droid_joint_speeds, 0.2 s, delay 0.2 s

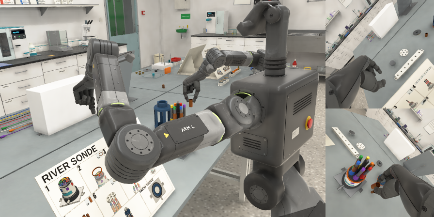R joints 101 46 -83 122 74 -70 47, 435 -84 229, 2 1 -100, 83 55 2, 5, tips 16 33 125, 16 60 126, 6 45 65, -10 42 57, -22 41 52. L joints 141 89 -101 112 90 -90 22, 383 440 332, 0 0 -100, -100 0 0, 9, tips 15 -30 124, 15 -65 125, 6 -43 74, -10 -40 66, -22 -39 60. Torso joints 264. Base. Camera -345 830 626, 69 -64 -34, -69 -72 -3

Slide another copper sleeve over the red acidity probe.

[0.25, -0.51, 0.03, -0.28, 0.02, -0.47, 0.67, 1.00, 0.000, 0.000, 0.000, 0.000, 0.000, 0.000, 0.000, 0.000, 0.000, 0.000, 0.000, 0.000, 0.000, 0.000, 0.000, 0.00, -0.01, 0.00, 0.00, 0.00, 0.00, 0.01, 0.90, 0.000, 0.000, 0.000, 0.000, 0.000, 0.000, 0.000, 0.000, 0.000, 0.000, 0.000, 0.000, 0.000, 0.000, 0.000, 0.000, 0.000, 0.000, 0.00]
